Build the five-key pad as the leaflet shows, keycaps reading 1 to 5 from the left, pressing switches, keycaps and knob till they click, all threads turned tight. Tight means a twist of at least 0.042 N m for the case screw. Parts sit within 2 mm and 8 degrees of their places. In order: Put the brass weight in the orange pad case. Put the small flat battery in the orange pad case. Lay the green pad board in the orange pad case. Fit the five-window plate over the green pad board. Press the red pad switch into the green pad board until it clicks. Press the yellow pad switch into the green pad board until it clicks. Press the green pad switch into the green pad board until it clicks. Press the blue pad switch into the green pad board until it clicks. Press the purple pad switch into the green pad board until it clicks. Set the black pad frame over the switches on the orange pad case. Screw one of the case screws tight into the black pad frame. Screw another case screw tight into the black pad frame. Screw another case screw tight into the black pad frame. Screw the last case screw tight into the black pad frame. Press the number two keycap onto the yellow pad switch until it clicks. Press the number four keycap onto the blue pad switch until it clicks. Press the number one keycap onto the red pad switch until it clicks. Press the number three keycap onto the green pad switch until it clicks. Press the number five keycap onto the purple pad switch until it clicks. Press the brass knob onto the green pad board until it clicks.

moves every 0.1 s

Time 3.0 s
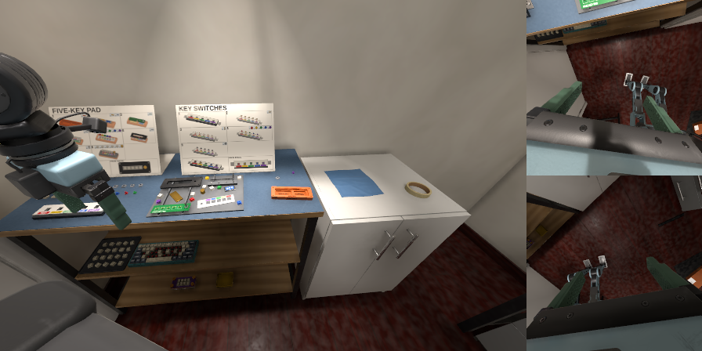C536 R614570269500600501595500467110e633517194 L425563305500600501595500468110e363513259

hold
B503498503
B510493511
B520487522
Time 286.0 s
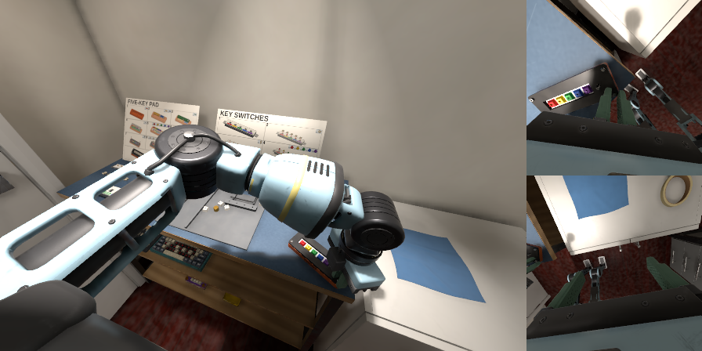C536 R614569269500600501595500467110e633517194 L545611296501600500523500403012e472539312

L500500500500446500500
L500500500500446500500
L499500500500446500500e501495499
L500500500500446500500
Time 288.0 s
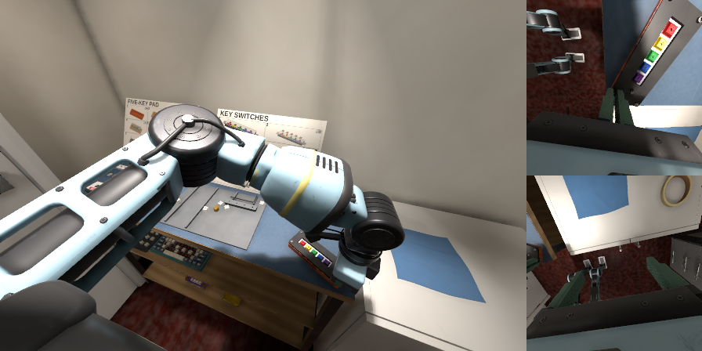C536 R614569269500600501595500467110e633517194 L545611296501600500555500583005e473531310

L500500500500543500500
L500500500500552500500e498506502
L500500500500554500500
L500500500500554500500e497505502
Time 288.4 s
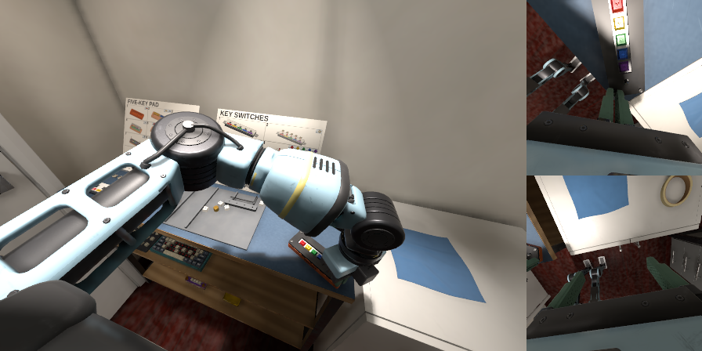C536 R614569269500600501595500467110e633517194 L545611296501600500597499525005e472534311

L500500500500555500500
L500500500500554500500e499505501
L500500500500554500500
L500500500500554500500
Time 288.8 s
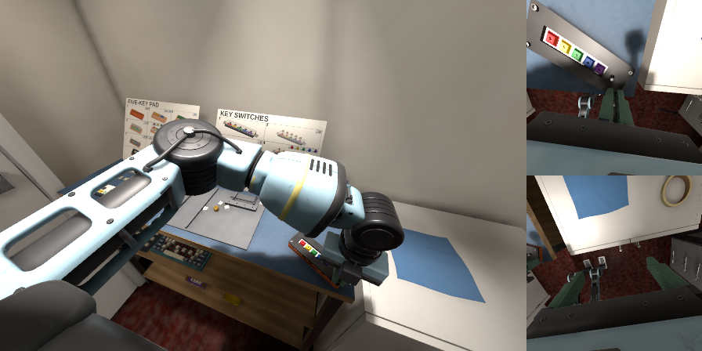C536 R614569269500600501595500467110e633517194 L545611296501600500584499446005e472537312

L500500500500555500500e499504501
L500500500500554500500
L500500500500554500500
L500500501500554500500e498503501
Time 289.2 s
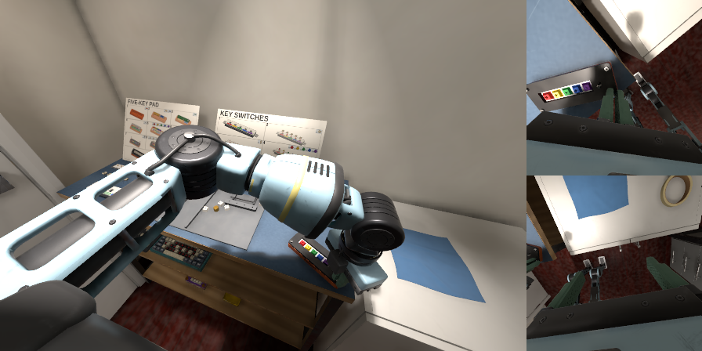C536 R614569269500600501595500467110e633517194 L545611296501600500516499401005e471540312

L500500501500554500500
L500500501501555500500e498503501
L500500500501554500500
L500500501500554500500e500501500
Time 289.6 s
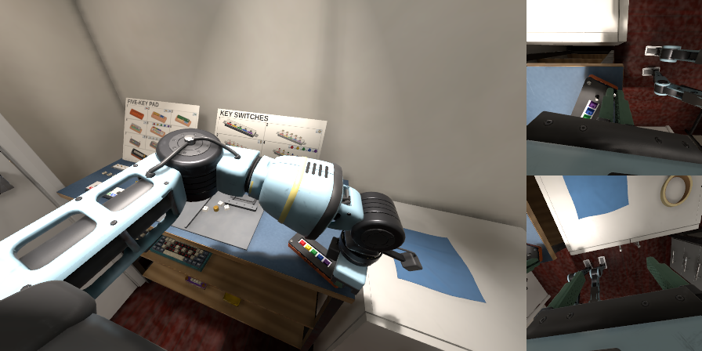C536 R614569269500600501595500467110e633517194 L545611296501600500438500421005e471541313

L500500501500554500500
L500500500500554500500
L500500500500555500500e498503501
L500500500500555500500
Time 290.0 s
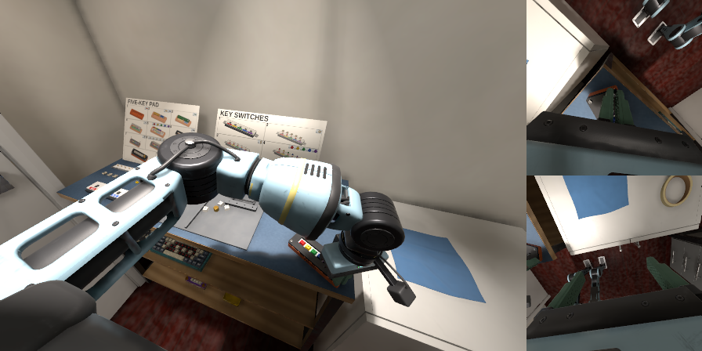C536 R614569269500600501595500467110e633517194 L545611296501600500400501492005e471542313

L500500500500555500500e500501500
L500500500500554500500
L500500500500555499500
L500500500500554499500e498501501
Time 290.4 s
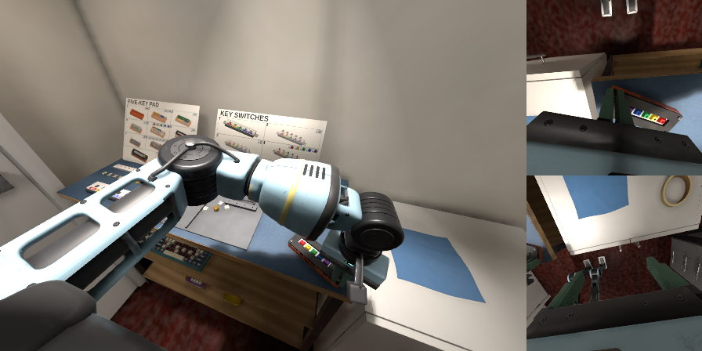C536 R614569269500600501595500467110e633517194 L545611296501600500427501568005e471544313

L501500499500555500500
L501500499500555500500
L501500499500551500500e500500500
L500500500500532500500
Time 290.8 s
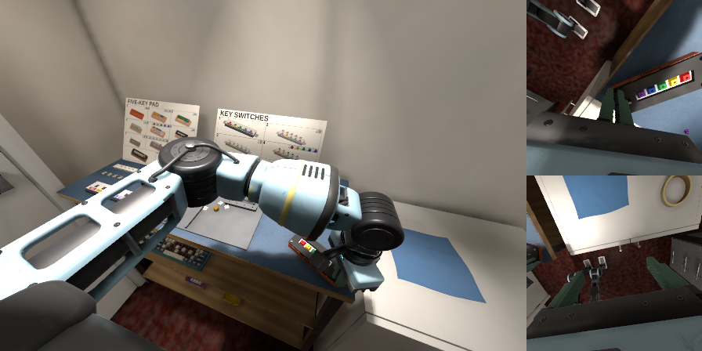C536 R614569269500600501595500467110e633517194 L545611296501600500500500600005e471544313

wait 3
L500500499500500500510
L500500499500500500507
hold
hold
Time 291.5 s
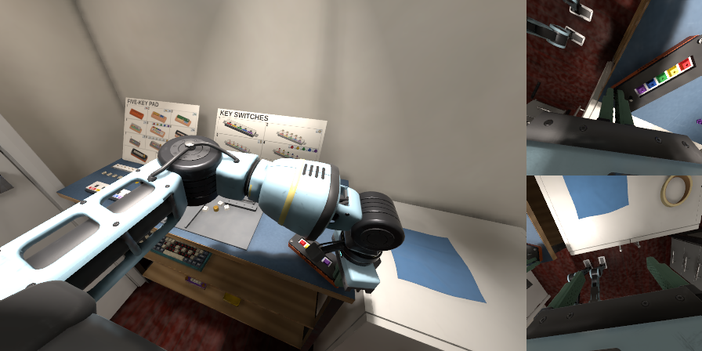C536 R614569269500600501595500467110e633517194 L545611296501600500509500600005e471544313

hold
hold
hold
hold
L500500501500488500500
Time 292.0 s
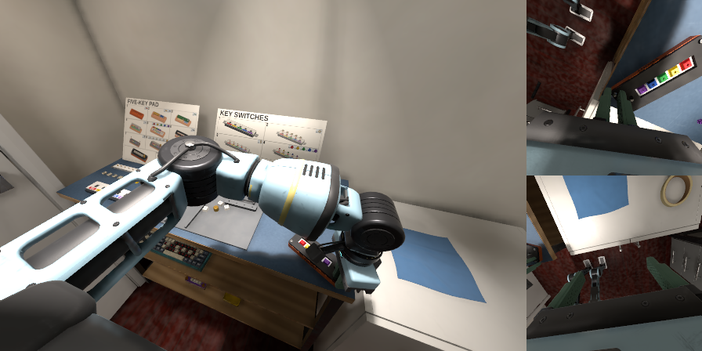C536 R614569269500600501595500467110e633517194 L545611296501600500509500600012e471544313

L500500501500466500500
L500500500500451500500e499498500
L500500500500446500500
L501499500500445500500e502496499
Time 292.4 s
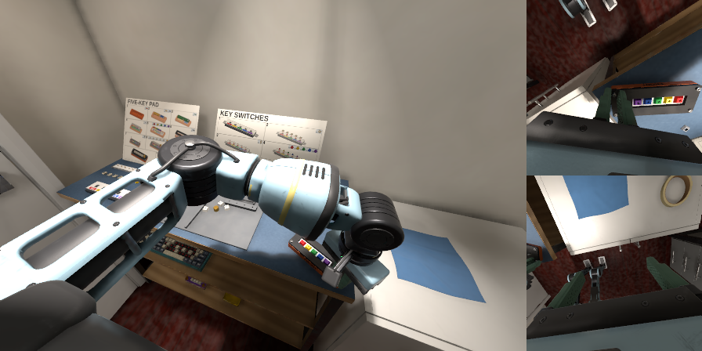C536 R614569269500600501595500467110e633517194 L545611296501600500447501585012e471544313

L501500500500445500500
L500500500500446500500
L500500500500446500500e499497500
L500500501500445500500
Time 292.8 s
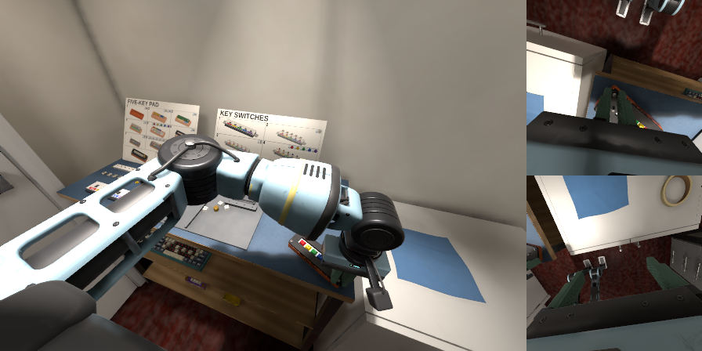C536 R614569269500600501595500467110e633517194 L545611296501600500402501518012e471543313

L500500500500445500500e502496499
L500500500500446500500
L500500500500445500500e502496499
L500500500500446500500
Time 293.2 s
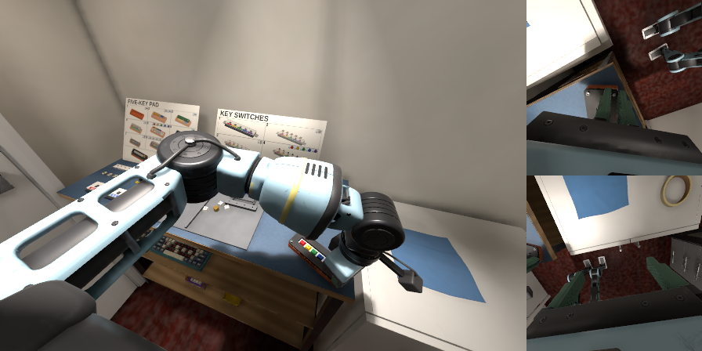C536 R614569269500600501595500467110e633517194 L545611296501600500421501439012e471541313

L500500500500446500500e499497500
L500500500499447500500
L500500500500445500500e501495499
L500500500500445500500
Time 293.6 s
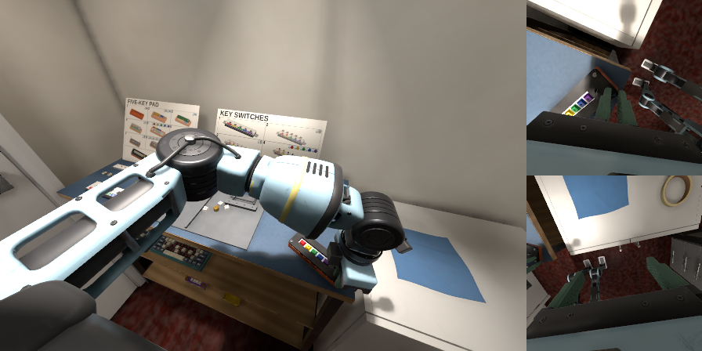C536 R614569269500600501595500467110e633517194 L545611296501600500492500400012e472540312

L500500500500446500500e500493499
L500500500500446500500
L500499500500446500500
L500500500500446500500e500494499
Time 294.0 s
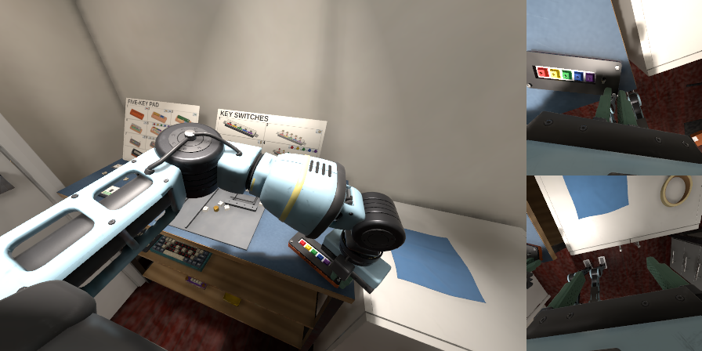C536 R614569269500600501595500467110e633517194 L545611296501600500568500426012e472538312

L500500500500446500500
L500500500500446500500
L500501500500446499500e501495499
L500500500500445499500
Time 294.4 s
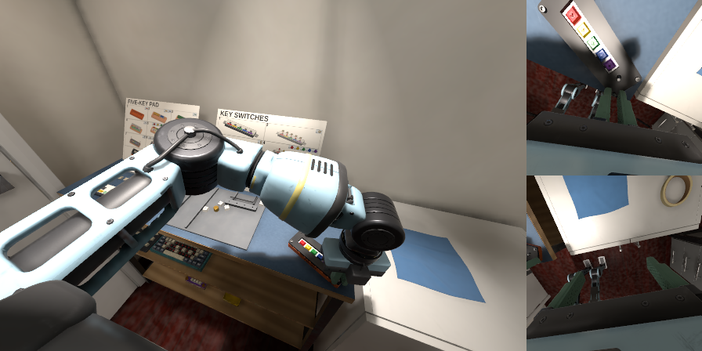C536 R614569269500600501595500467110e633517194 L545611296501600500600499500012e472536311

L500500500500445500500e501492498
L500500500499446500500
L500500500500446500500e501493498
L499500500500459500500
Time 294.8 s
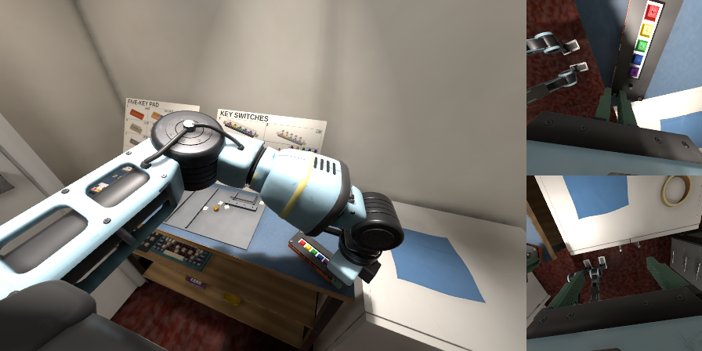C536 R614569269500600501595500467110e633517194 L545611296501600500567499574012e473533311

L500500500500480500500
hold
hold
hold
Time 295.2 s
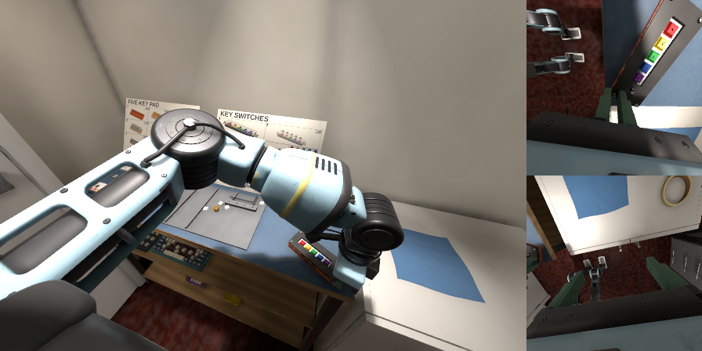C536 R614570269500600501595500467110e633517194 L545611297501600500553500585012e473533311

L500500500500500500488
hold
hold
hold
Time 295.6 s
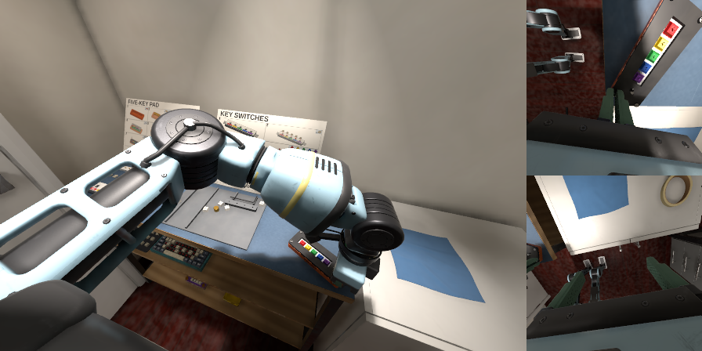C536 R614570269500600501595500467110e633517194 L545611297501600500553500585005e473533311

L500500500500513500500
L500500500500535500500e498501501
L500500500500549500500
L500500500500553500500
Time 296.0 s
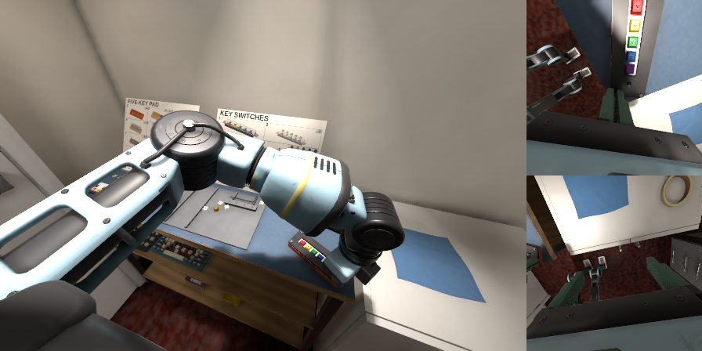C536 R614569269500600501595500467110e633517194 L545611296501600500590499544005e473533311

L500500500500554500500e498507502
L500500500500554500500
L500500500500555500500e499504501
L500500500500554500500
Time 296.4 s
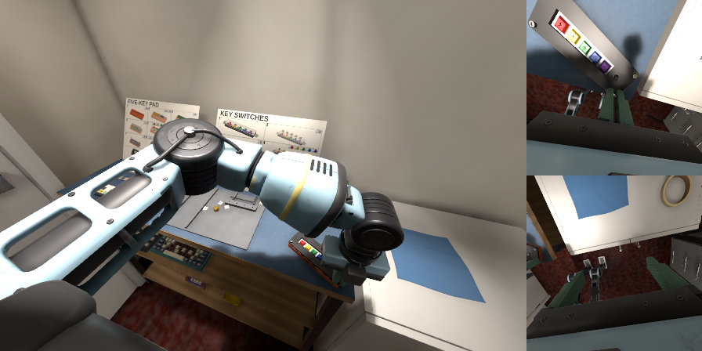C536 R614569269500600501595500467110e633517194 L545611296501600500593499464005e472537312

L500500500500554500500
L500500500500554500500e499504501
L500500500500554500500
L500500500500554500500
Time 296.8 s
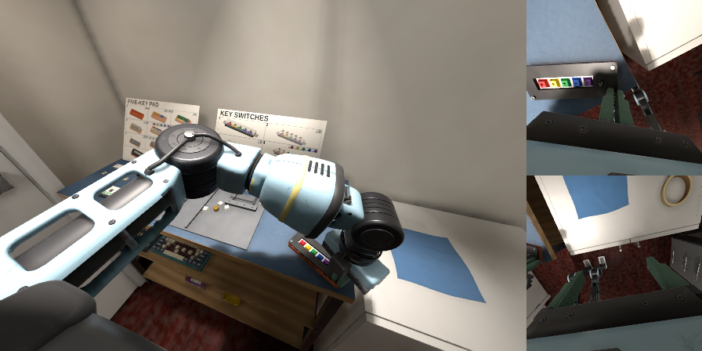C536 R614569269500600501595500467110e633517194 L545611296501600500537499407005e472539312

L500500500500555500500e498503501
L500500500500555500500
L500500500500554500500
L500500500500555500500e500502500
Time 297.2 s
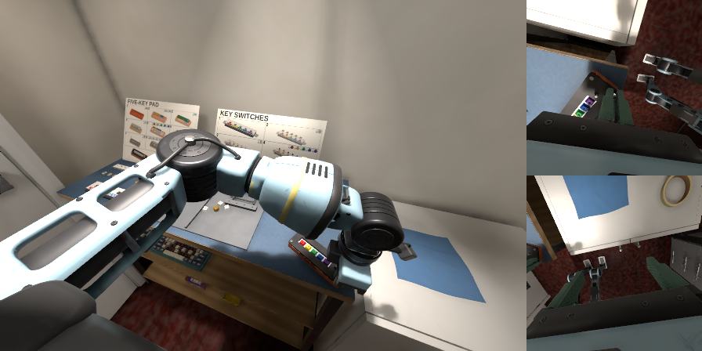C536 R614569269500600501595500467110e633517194 L545611296501600500456500410005e471541313

L500500500500555500500
L500500500501554500500
L500500500501554500500e498503501
L500500500500555500500
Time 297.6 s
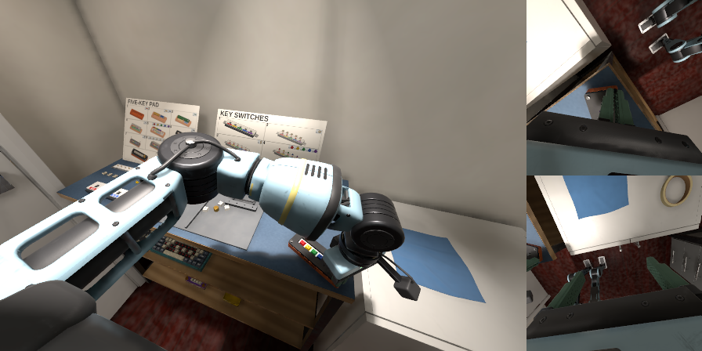C536 R614569269500600501595500467110e633517194 L545611296501600500404501472005e471542313

L500499500500554500500e500500500
L500499500500554500500
L501500500500555500500
L500500500500555500500e501502500
